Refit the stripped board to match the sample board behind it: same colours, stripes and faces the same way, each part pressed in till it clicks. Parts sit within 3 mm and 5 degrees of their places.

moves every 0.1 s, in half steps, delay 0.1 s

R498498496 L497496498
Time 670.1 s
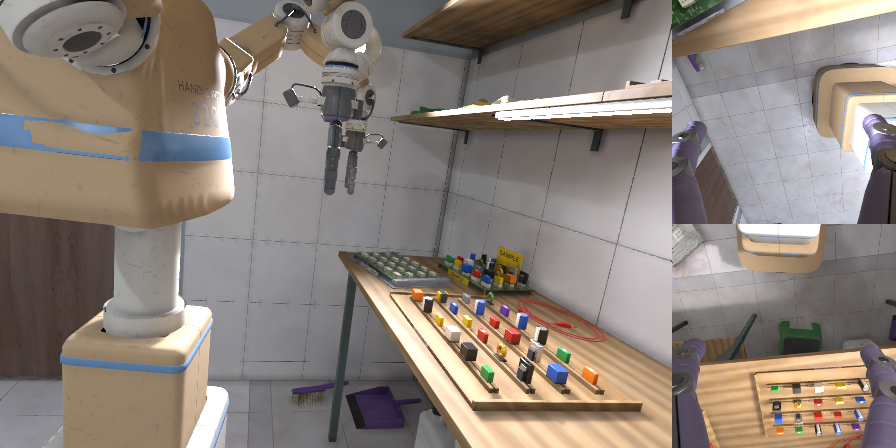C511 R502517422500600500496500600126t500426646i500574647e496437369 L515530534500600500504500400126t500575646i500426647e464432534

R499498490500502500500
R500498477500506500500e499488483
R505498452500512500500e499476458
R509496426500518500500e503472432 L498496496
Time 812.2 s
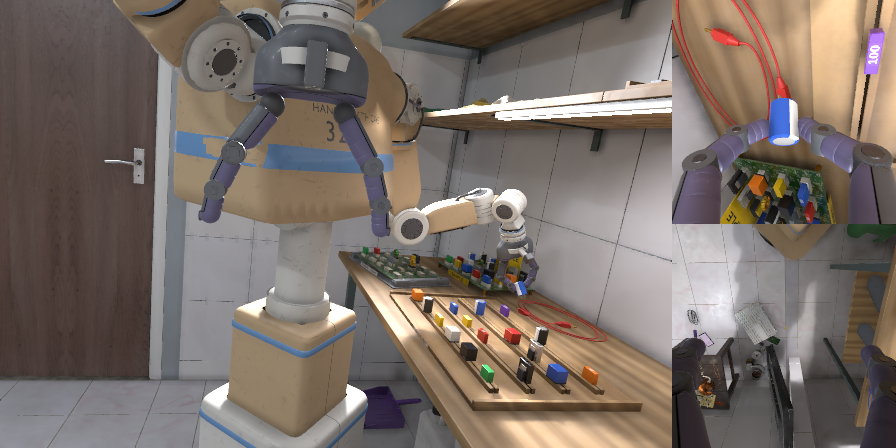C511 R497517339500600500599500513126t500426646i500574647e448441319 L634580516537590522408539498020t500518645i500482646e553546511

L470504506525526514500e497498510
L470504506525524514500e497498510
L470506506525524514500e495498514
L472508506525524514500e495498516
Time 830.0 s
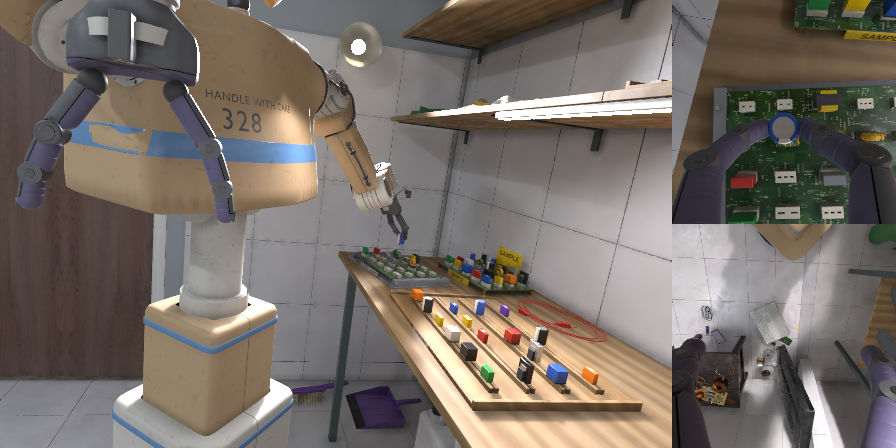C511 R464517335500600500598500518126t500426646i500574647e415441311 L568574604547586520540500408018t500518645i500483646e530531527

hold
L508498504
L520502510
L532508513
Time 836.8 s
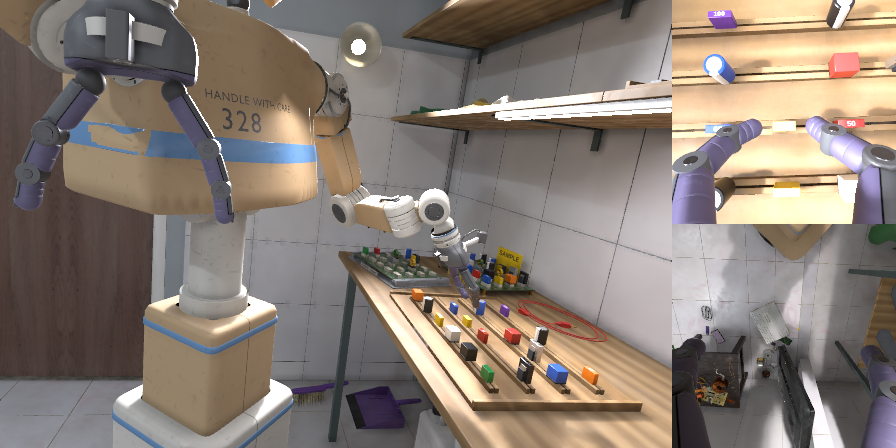C511 R463517334500600500598500518126t500426646i500574647e415441311 L590580478551586508515500401036t500527646i500474646e517541520

hold
hold
L500510502t500498500i500503500
L500524502t500494499i500510498
L498540502t500497499i500504499
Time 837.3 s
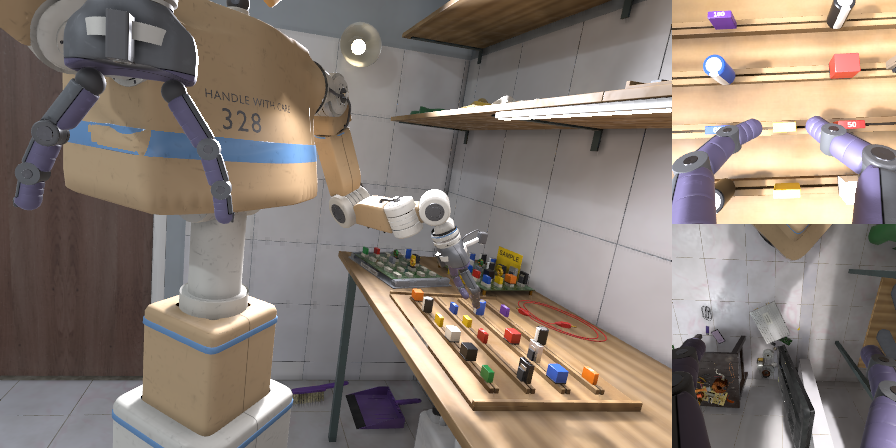C511 R463517334500600500598500518126t500426646i500574647e415441311 L590581478550586508515500401036t500526646i500474646e516541519

L498552502t500501500i500498500e461520473
L498542502t500503501i500495501e470514479
L498528502
L498512502500500498500
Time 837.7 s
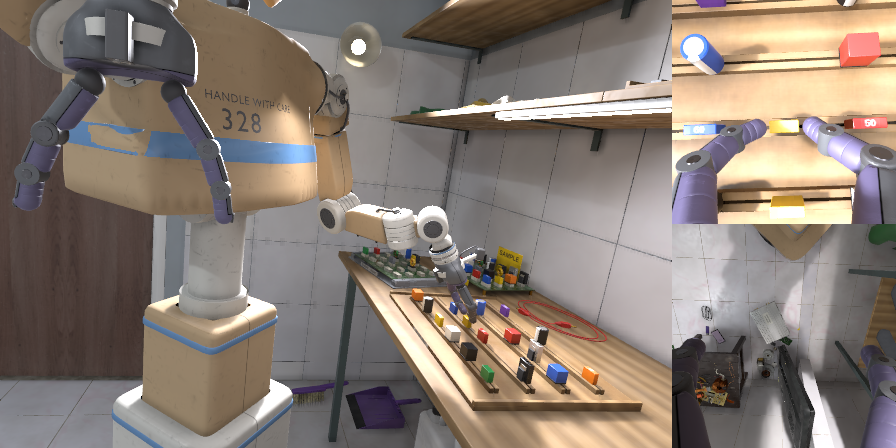C511 R463517334500600500598500518126t500426646i500574647e415441311 L590590478550586508515500401031t500525645i500477646e509545514

L498504502
hold
Lt500495500i500504500
hold
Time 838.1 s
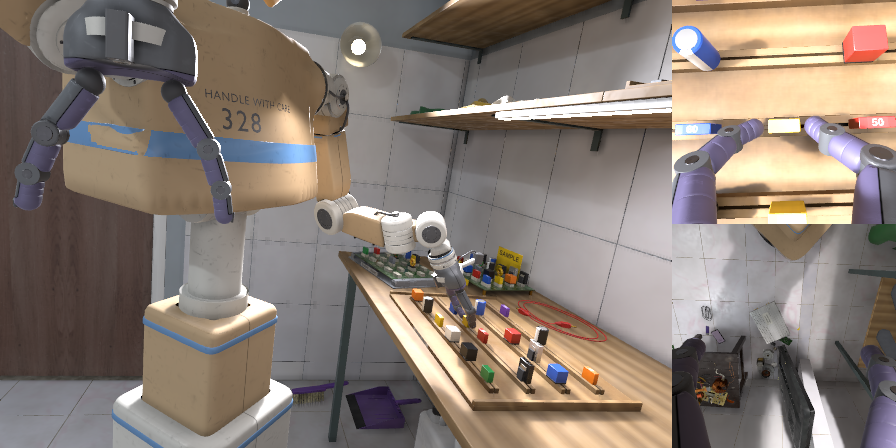C511 R463517334500600500598500518126t500426646i500574647e415441311 L590592478551586508515500401034t500526646i500475646e508545513

Lt500495500i500504500
Lt500495500i500504500
Lt500495500i500504500
Lt500499500i500501500
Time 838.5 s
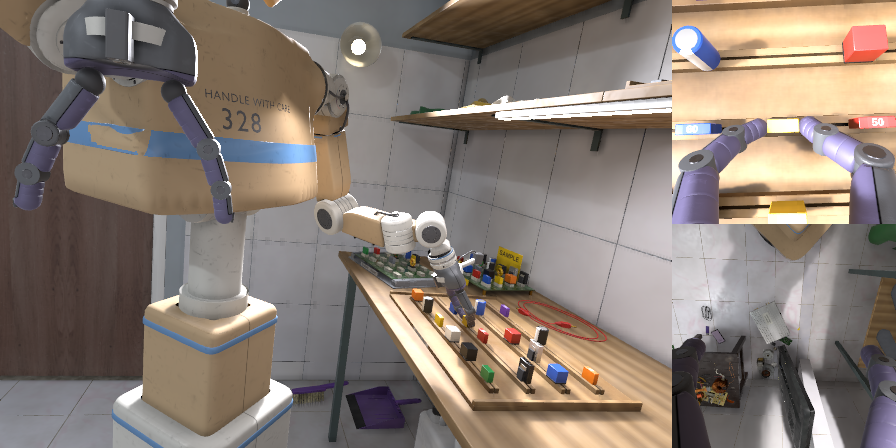C511 R463517334500600500598500518126t500426646i500574647e415441311 L590592478551586508515500401024t500520646i500479646e508545513

Lt500489495i500517493
Lt500478489i500533483
L500496502t500471484i500541475
L500486502i500541475
L498470502t500471485i500542475
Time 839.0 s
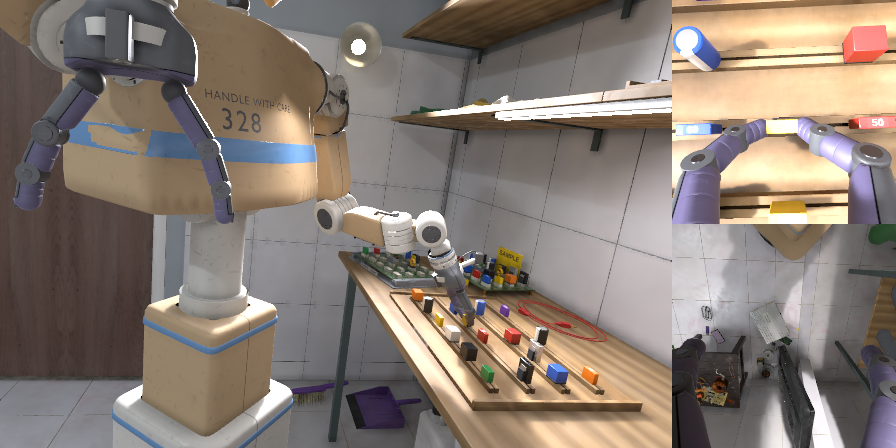C511 R463517334500600500598500518126t500426646i500574647e415441311 L590592478551586508515500401019t500517645i500481645e508545513

L498446502t500472485
L498430506
L492436522500498500500
L487452540500496502500
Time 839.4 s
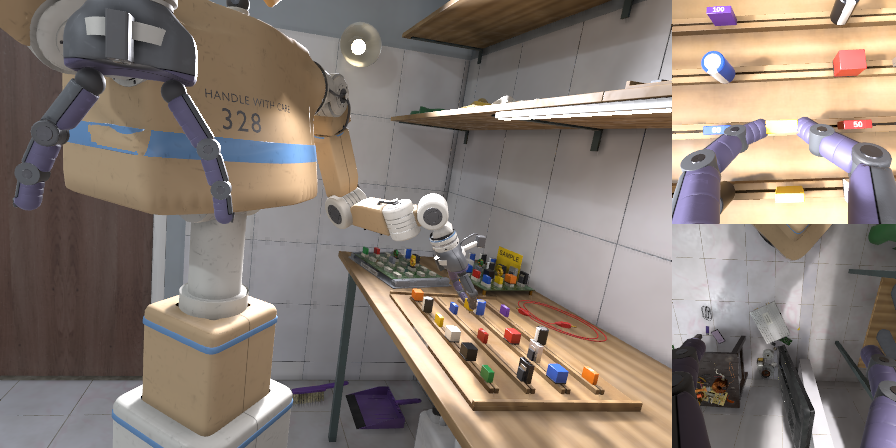C511 R463517334500600500598500518126t500426646i500574647e415441311 L590581479551585508515500401019t500517645i500481645e515542520

L477470566500494502500
L472484589500492500500
L468490603500490500500
L468492605500490500500
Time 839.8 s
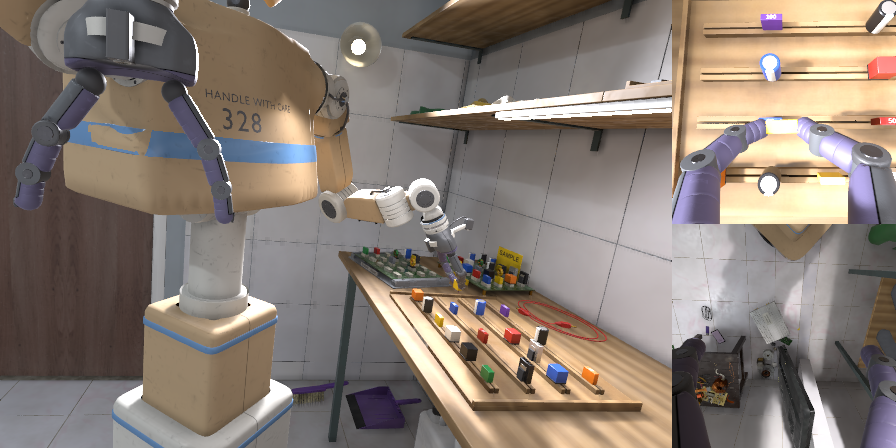C511 R463517334500600500598500518126t500426646i500574647e415441311 L585575494551586510520499402019t500517645i500481645e510540528

L468494607502490500500
L470496609502488500500
L470498609502488498500
L468502613504488498500
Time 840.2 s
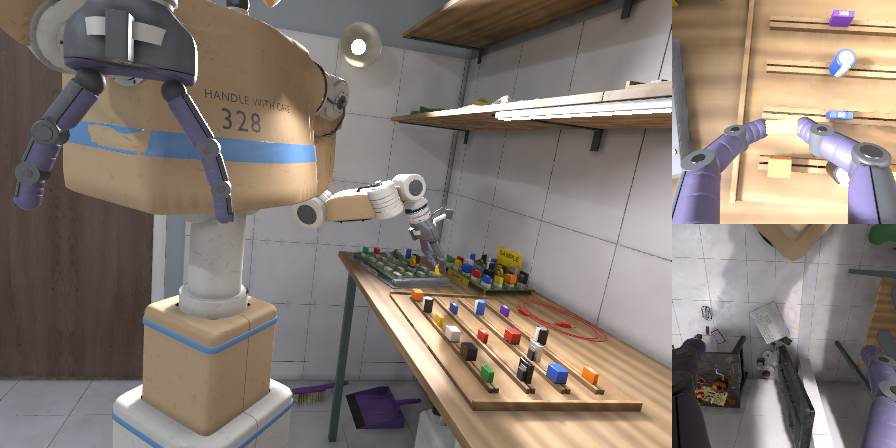C511 R463517334500600500598500518126t500426646i500574647e415441311 L578574516550586512526499404019t500517645i500481645e493545521

L466504613504488500500
L466506609504490502500
L464510611502490502500
L466512607502490502500
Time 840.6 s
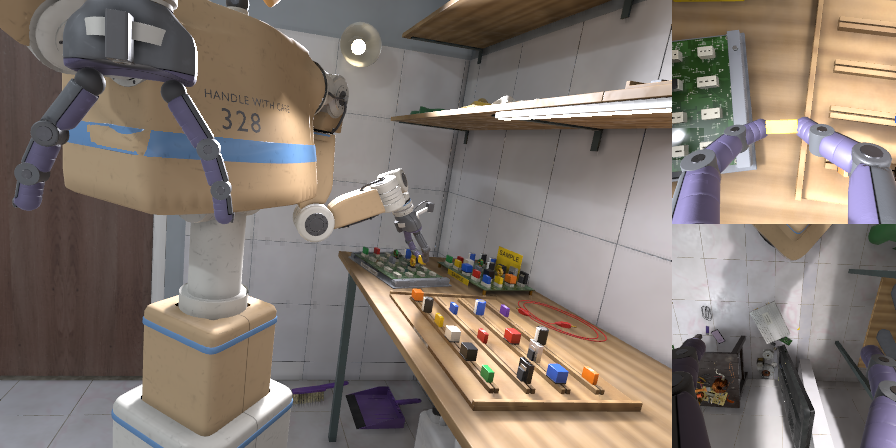C511 R463517334500600500598500518126t500426646i500574647e415441311 L571574538549586516532499405019t500517645i500481645e494549500

L470510593502490502500
L475508574502492502500
L483506552502494502500
L489504532
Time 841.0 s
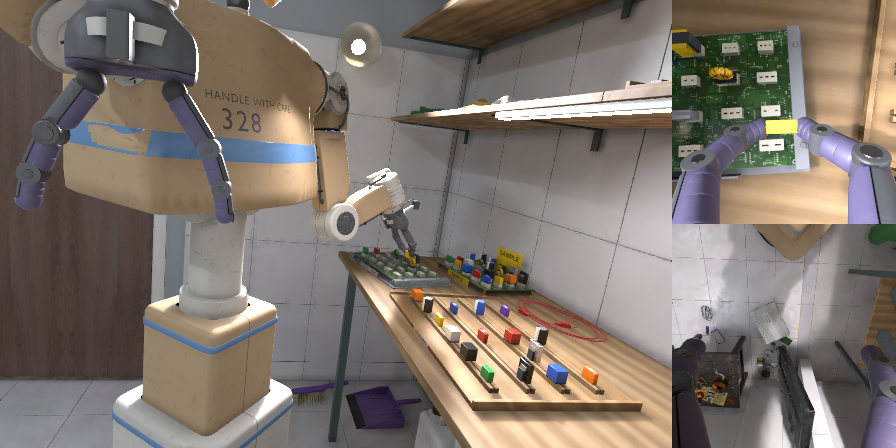C511 R463517334500600500598500518126t500426646i500574647e415441311 L566576556548586519538499407019t500517645i500481645e507548496

L494500516502496500500
L496498504500498500500
L498498500
hold
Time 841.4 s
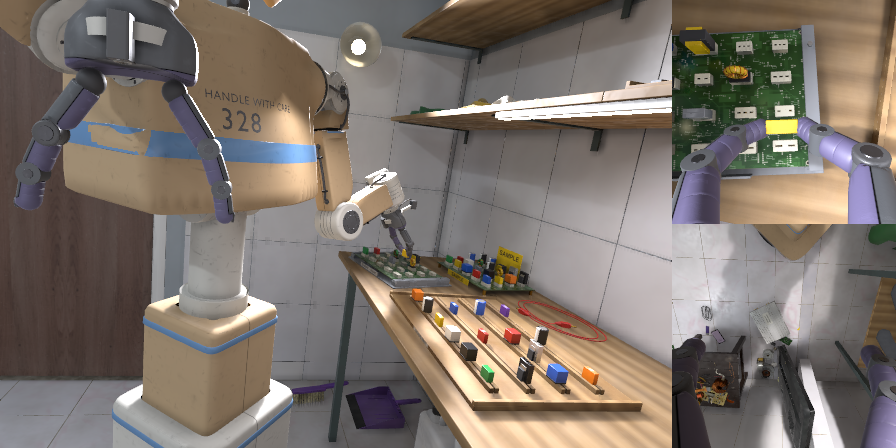C511 R463517334500600500598500518126t500426646i500574647e415441311 L565576559547586520539500408019t500517645i500481645e510547497

hold
L506502502
L516506506
L524512510
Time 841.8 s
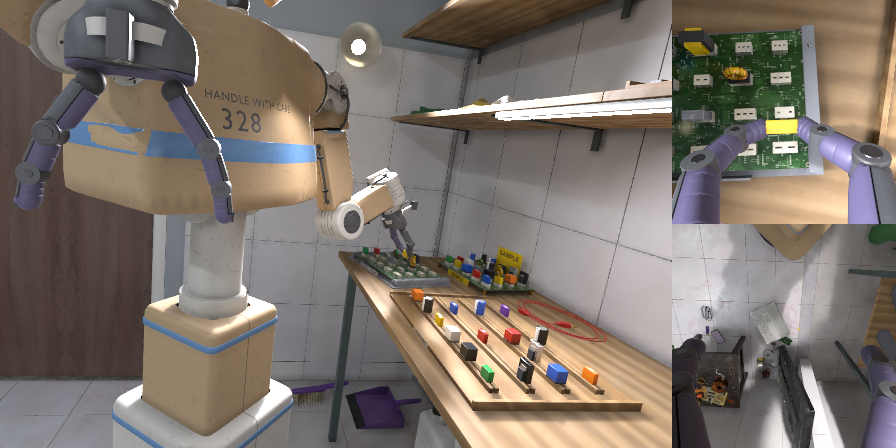C511 R463517334500600500598500518126t500426646i500574647e415441311 L566577559547586520539500408019t500517645i500481645e510547497

L524522512502498500500
L516534510
L506540504
L500534498
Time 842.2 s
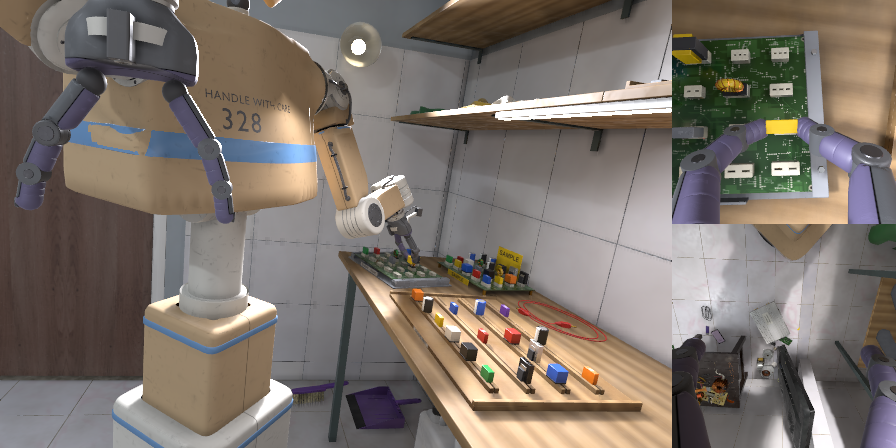C511 R464517334500600500598500518126t500426646i500574647e415441311 L570583561548585520540500408019t500517645i500481645e522543492

L498522498
L496516500
L498514502
L498512500
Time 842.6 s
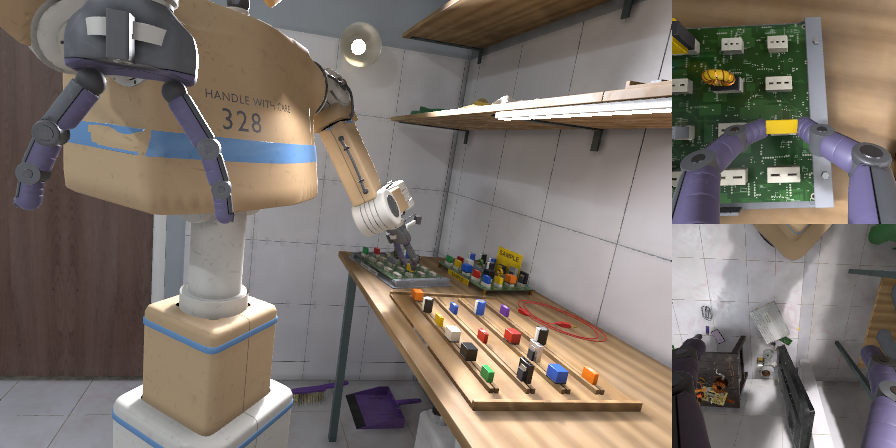C511 R463517334500600500598500518126t500426646i500574647e415441311 L570588561548586521540500408019t500517645i500481645e530538487

L500510500
hold
hold
hold
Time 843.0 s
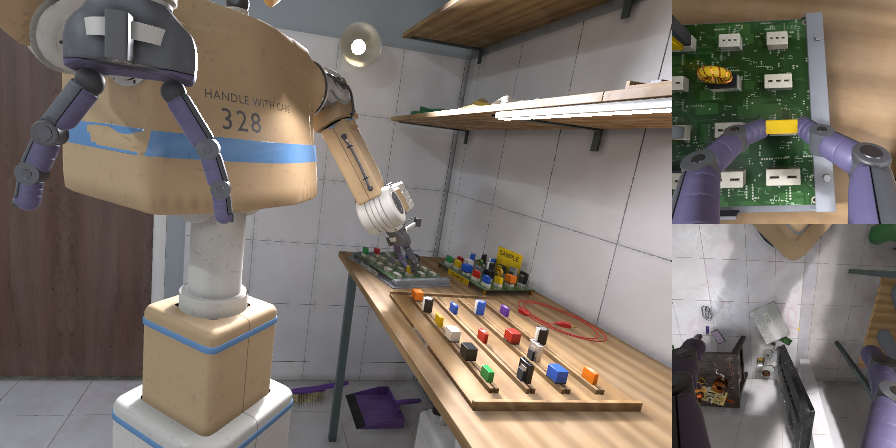C511 R463517334500600500598500518126t500426646i500574647e415441311 L570590561547585521540501408019t500517645i500481645e532536486

L500508502
L500514502
L502520504
L504524504
L504524504
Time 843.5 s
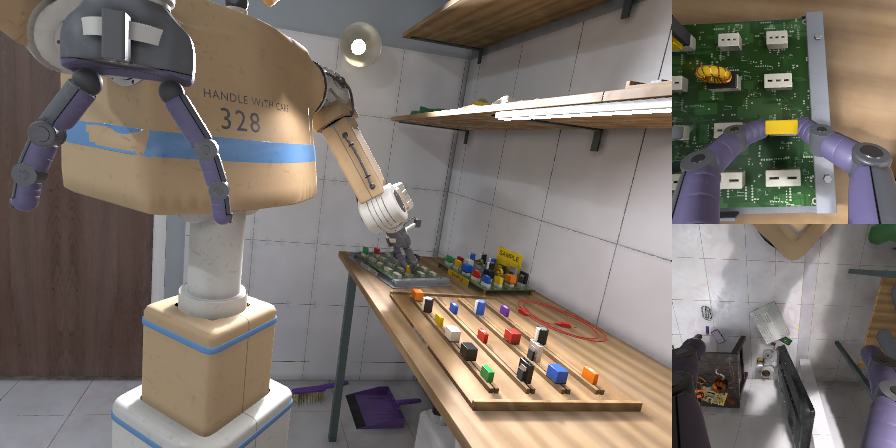C511 R463517334500600500598500518126t500426646i500574647e415441311 L571590561548585522540501408019t500516644i500481645e534535485

L504520504
L500502502
L498486500
L498484500
